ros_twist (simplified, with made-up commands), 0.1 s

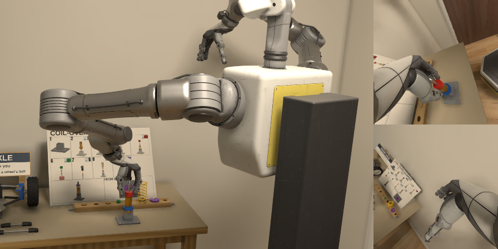R 524 -203 584, 0 0 -100, 100 0 0, 104, tips 9 -10 133, 25 112 135, 7 113 135, -11 113 131. L 554 130 114, -1 2 -100, -5 100 2, 31, tips 15 -27 134, 25 -74 136, 7 -74 135, -11 -43 70. Base. Camera -839 1092 734, 74 -64 -21, -65 -76 6

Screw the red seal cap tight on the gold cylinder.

right_twist: {linear: {x: 0.001, y: -0.004, z: -0.001}, angular: {x: 0.00, y: 0.00, z: 0.00}}
right_gripper: {position: 0.104}
right_thumb: {thumb_x: 0.000, thumb_y: 0.000, thumb_z: 0.000}
right_index: {index_x: 0.000, index_y: 0.000, index_z: 0.000}
right_middle: {middle_x: 0.000, middle_y: 0.000, middle_z: 0.000}
right_ring: {ring_x: 0.000, ring_y: 0.000, ring_z: 0.000}
left_twist: {linear: {x: -0.009, y: -0.012, z: 0.007}, angular: {x: -0.06, y: 0.04, z: 1.70}}
left_gripper: {position: 0.031}
left_thumb: {thumb_x: 0.000, thumb_y: 0.000, thumb_z: 0.000}
left_index: {index_x: 0.000, index_y: 0.000, index_z: 0.000}
left_middle: {middle_x: 0.000, middle_y: 0.000, middle_z: 0.000}
left_ring: {ring_x: 0.000, ring_y: 0.000, ring_z: 0.000}
cmd_vel: {linear: {x: 0.000, y: 0.000}, angular: {z: 0.00}}
